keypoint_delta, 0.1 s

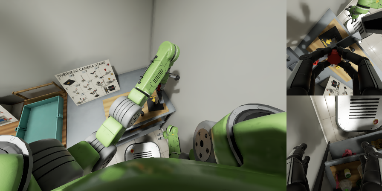R 222 1020 146, 0 100 0, -99 0 -13, 126, tips 18 -74 147, 18 74 147, -18 74 147, -18 -74 147. L 110 511 375, 1 100 0, -40 0 -92, 10, tips 19 13 146, 18 -13 146, -18 -15 146, -18 15 146. Base. Head -7 59. Camera 1667, 0 85 52, 100 0 0

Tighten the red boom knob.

R500500500t500500500i500500500m500500500r500500500 L500499500497499516503499486t499492497i500512495m500514494r500485494 B500500500
